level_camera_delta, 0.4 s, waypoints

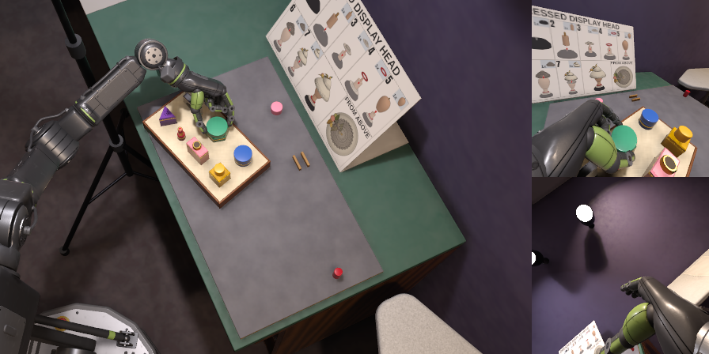R -113 1075 -40, 31 3 95, 92 -28 -28, 96, tips 15 -12 123, 21 106 124, 4 106 125, -13 107 122, -28 104 102. L -65 1406 678, 22 71 -67, -95 0 -32, 31, tips 16 -14 124, 15 -73 125, 7 -46 62, -10 -43 56, -22 -42 51. Base. Camera 1486, 3 93 36, 100 -3 0

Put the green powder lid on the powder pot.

R500500500500500500500 L501493500500498500505t500505500i500495500m500500500r500501500l500500500 B500500500
